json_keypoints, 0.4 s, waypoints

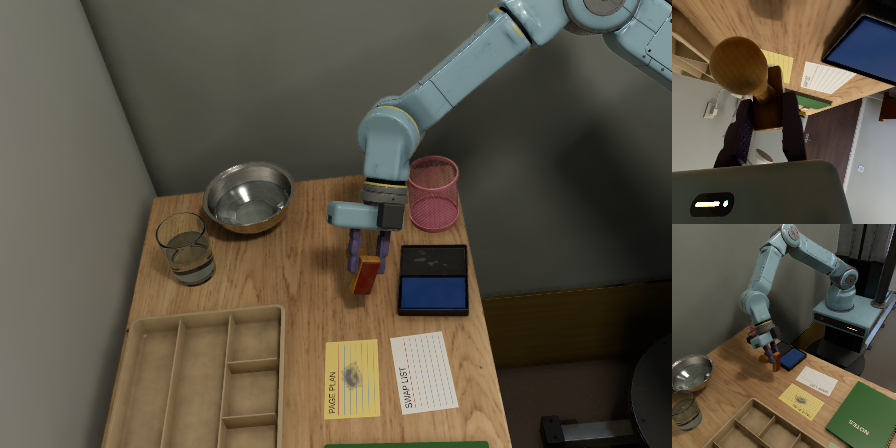R 694 37 844, 23 61 -76, -91 -14 -39, 29. Camera 684 770 1659, 5 -71 -70, -99 4 -12
{"arm": {"points": [666.7, -35.2, 935.3, 716.5, 40.9, 853.3, 671.7, 34.0, 834.4]}}

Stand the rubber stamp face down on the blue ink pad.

{"arm": {"points": [604.2, -15.2, 937.5, 668.3, 40.2, 851.9, 655.3, 31.7, 839.0]}}
